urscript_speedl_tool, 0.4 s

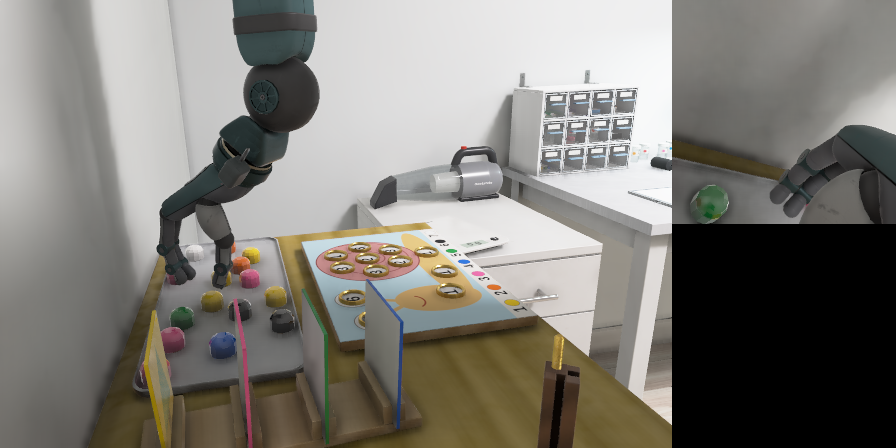R -170 237 567, -2 100 1, -92 -2 38, 34, tips 15 22 124, 21 71 125, 4 72 125. Camera 1085, -1 30 95, 100 4 0

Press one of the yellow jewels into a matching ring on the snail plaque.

speedl(in_tool([-0.003, -0.019, 0.006, 0.00, 0.00, 0.00]), a=5)
rq_move(165)
set_thumb([0.000, 0.000, 0.000])
set_index([0.000, 0.000, 0.000])
set_middle([0.000, 0.000, 0.000])
